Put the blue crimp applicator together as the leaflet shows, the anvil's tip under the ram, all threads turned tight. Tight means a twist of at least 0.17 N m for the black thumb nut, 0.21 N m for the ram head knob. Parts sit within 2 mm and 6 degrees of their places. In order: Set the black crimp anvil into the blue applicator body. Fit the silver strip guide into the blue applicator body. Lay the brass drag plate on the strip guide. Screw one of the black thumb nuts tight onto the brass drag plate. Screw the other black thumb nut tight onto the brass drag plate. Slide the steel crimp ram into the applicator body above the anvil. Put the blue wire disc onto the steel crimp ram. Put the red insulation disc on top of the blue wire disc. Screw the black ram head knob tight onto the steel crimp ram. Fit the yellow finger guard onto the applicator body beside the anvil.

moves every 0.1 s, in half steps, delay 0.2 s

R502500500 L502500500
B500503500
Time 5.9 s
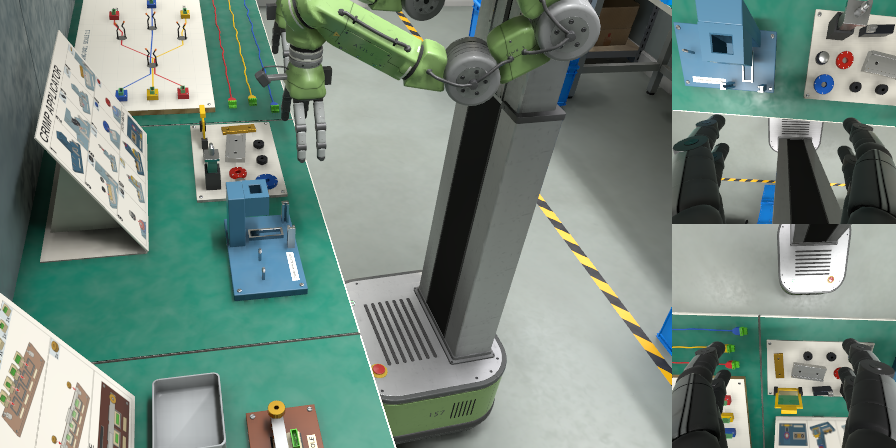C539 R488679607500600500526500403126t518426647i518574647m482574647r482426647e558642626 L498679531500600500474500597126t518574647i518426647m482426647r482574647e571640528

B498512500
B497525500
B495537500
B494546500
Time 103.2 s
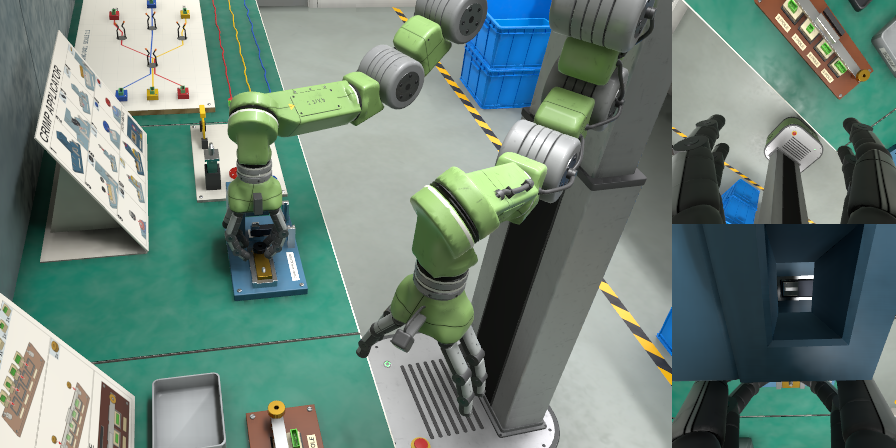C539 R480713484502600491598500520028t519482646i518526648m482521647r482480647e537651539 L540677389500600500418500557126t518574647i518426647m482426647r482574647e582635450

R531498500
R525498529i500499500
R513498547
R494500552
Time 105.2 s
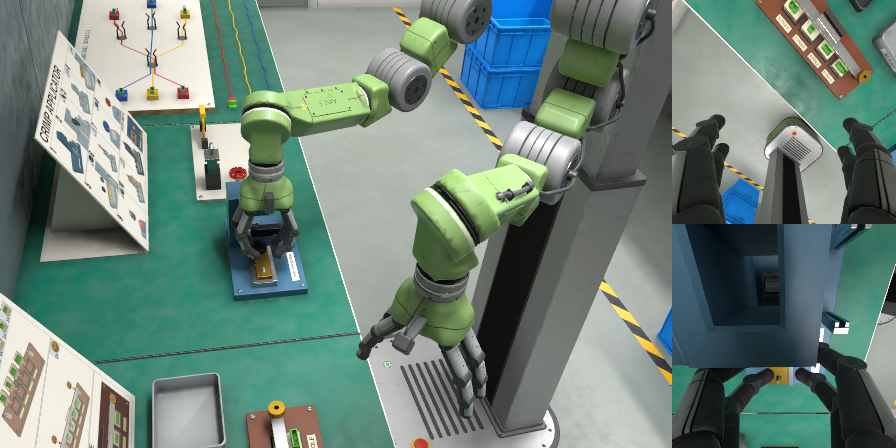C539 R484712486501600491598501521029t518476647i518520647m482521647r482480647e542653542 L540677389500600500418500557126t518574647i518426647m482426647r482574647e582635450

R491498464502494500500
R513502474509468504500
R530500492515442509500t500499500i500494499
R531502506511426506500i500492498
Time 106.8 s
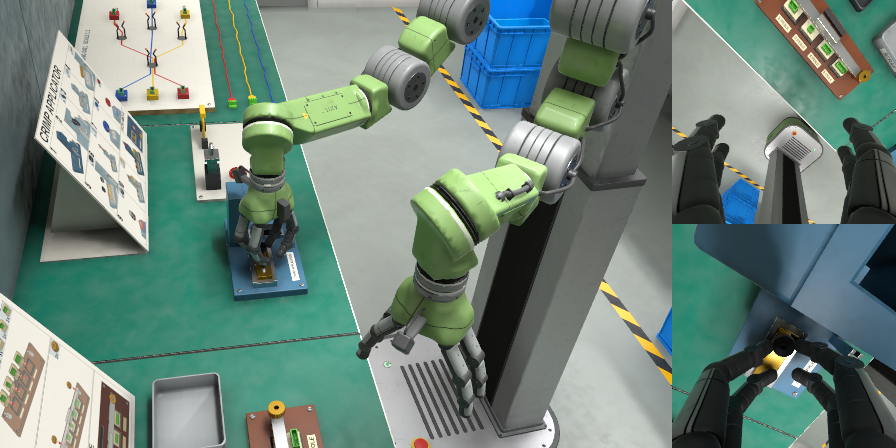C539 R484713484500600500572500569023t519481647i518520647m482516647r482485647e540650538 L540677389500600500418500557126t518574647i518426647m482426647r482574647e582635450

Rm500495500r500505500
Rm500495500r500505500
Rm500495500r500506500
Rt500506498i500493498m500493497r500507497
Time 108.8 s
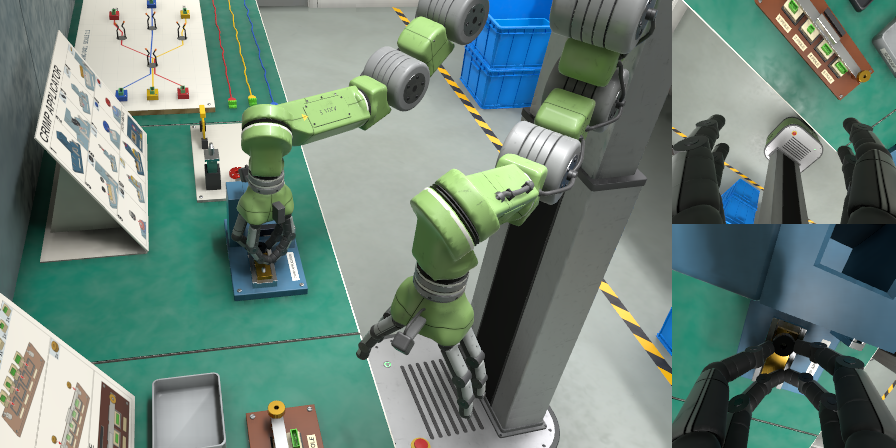C539 R484713483500600500585501552017t518483646i518517646m482505645r482496645e540650537 L540677389500600500418500557126t518574647i518426647m482426647r482574647e582635450

R495498503500542500500
R495498503500540500500
R497498504500526500500
hold
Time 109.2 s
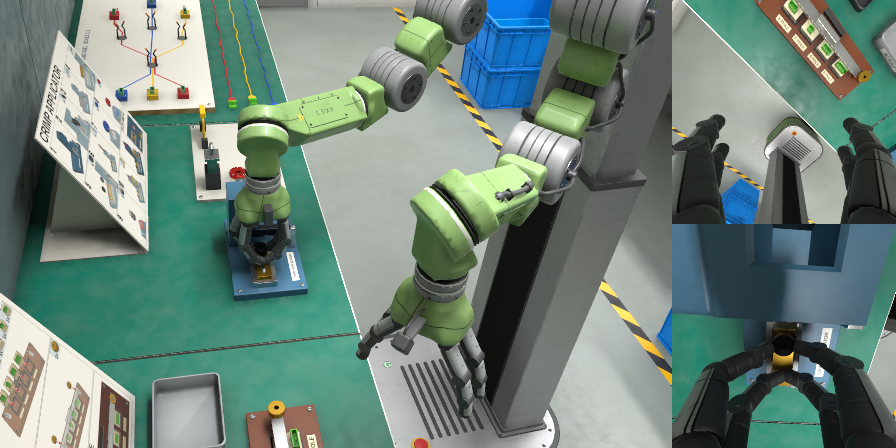C539 R482713482500600500597500525018t518483646i518517646m482505645r482496645e539650536 L540677389500600500418500557126t518574647i518426647m482426647r482574647e582635450

hold
R500498502500518500500
R498498502500536500500
R495498503500542500500
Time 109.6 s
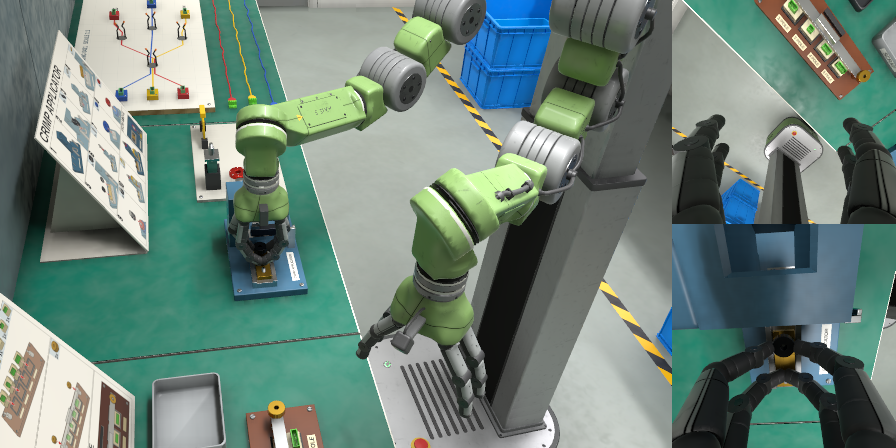C539 R482713483500600500599500517018t518483646i518517646m482505645r482496645e538650536 L540677389500600500418500557126t518574647i518426647m482426647r482574647e582635450

R495498503500542500500
R497498504500542500500
R497498504500540500500
R499498504500526500500
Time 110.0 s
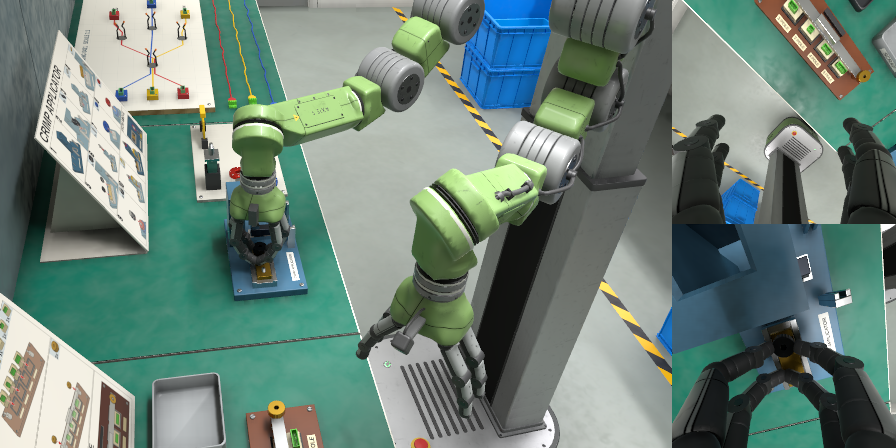C539 R481713483500600500599500487017t518483646i518517646m482505645r482496645e537650536 L540677389500600500418500557126t518574647i518426647m482426647r482574647e582635450

hold
Ri499464479
R504498503500502500500i499464479
Ri499464479
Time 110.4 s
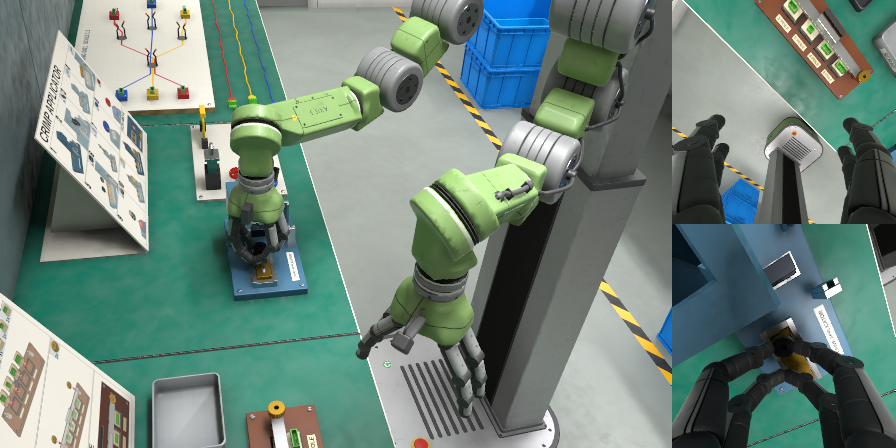C539 R480713483500600500596500473017t518483646i518517646m482505645r482496645e537650535 L540677389500600500418500557126t518574647i518426647m482426647r482574647e582635450

Ri498464479
Rt501520491i499471486m500473484r500527483
Rt500507498i499489497m500490496r500510496
Rt500499500i500501500m500501500r500499500
Rt500499500r500499500
Rt500499499i500502499m500501499r500499499
Rt500499499i500502499m500501499r500499499
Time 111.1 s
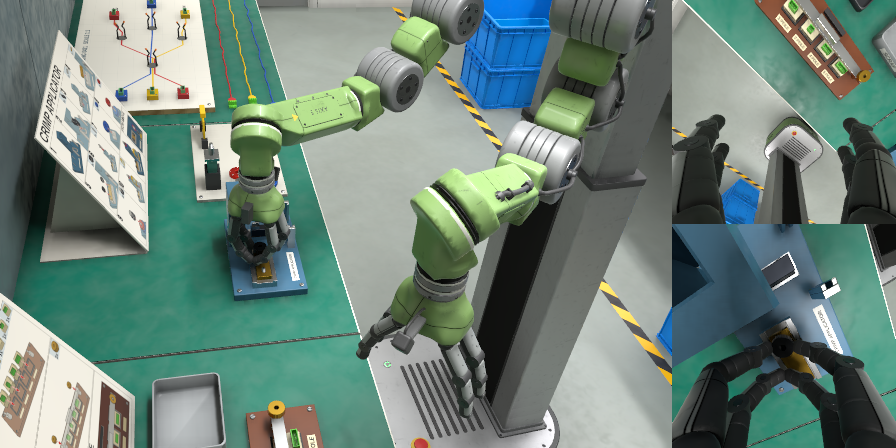C539 R480713483500600500596500472021t517481646i518518646m482507646r482494646e537650535 L540677389500600500418500557126t518574647i518426647m482426647r482574647e582635450

Rt500495500i500506500m500507500r500493500
Rt501493500i500506501m500514501r500486501
Ri500504501r500486501
Rt501499501i500500501m500510501r500490501
Rt500503500
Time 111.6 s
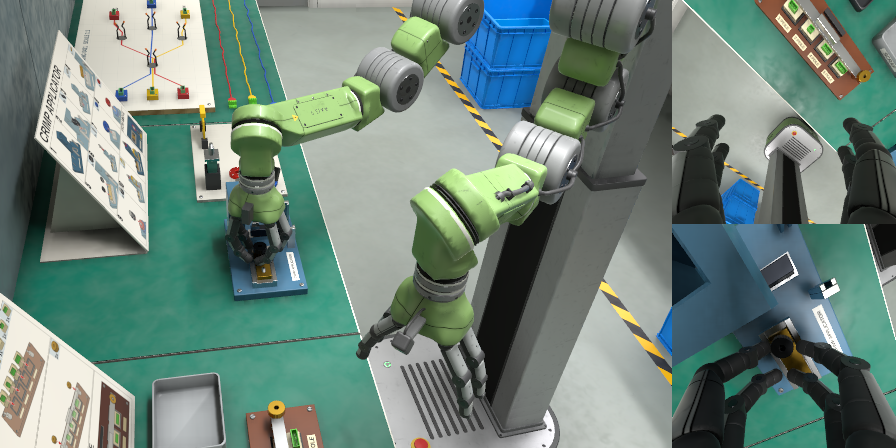C539 R480713483500600500596500472031t517476646i518522646m482513645r482488646e537650535 L540677389500600500418500557126t518574647i518426647m482426647r482574647e582635450

Rt500504500i500499500
Rt500503500r500499500
Rr500499500
hold
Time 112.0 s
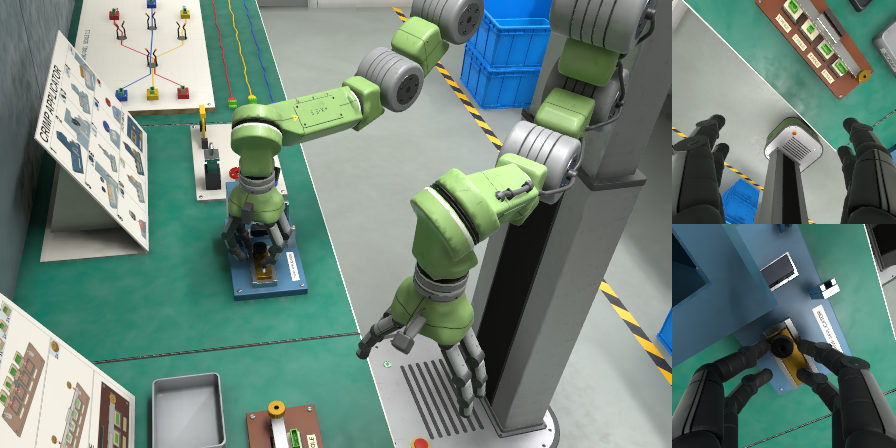C539 R480713483500600500596500472030t518477646i518523646m482522646r482478647e537650535 L540677389500600500418500557126t518574647i518426647m482426647r482574647e582635450

R502498500500494502500m500501500
R506498501500462502500
R512498500500426500500
R516498503500406500500
R517500505500404500500
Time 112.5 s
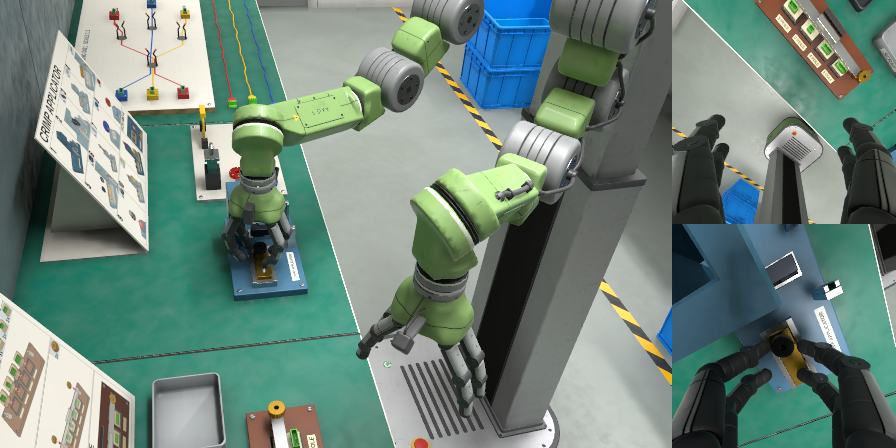C539 R480713483499600500598501482029t518477647i518523646m482523646r482477647e537650536 L540677389500600500418500557126t518574647i518426647m482426647r482574647e582635450

R517500509500404500500
R515498509500410500500
R509498508500442500500
hold
